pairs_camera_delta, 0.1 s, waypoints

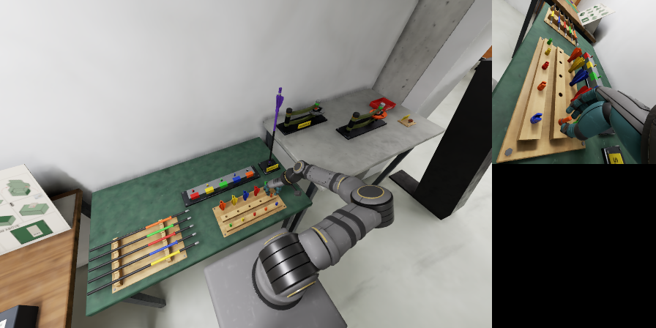R 127 143 908, 0 65 76, -99 -12 10, 18, tips 13 24 105, 20 55 106, 6 55 105. Base. Camera 824, 0 -65 -76

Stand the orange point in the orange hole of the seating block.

position x=+0 y=+0 z=+0 rotation rx=+0.1 ry=+0.7 rz=+0.0 grip=-12 thumb thumb_x=+0 thumb_y=+6 thumb_z=+0 index index_x=+0 index_y=-7 index_z=+0 middle middle_x=+0 middle_y=-5 middle_z=+0 | base forward=+0 left=-1 turn_left=+0.0
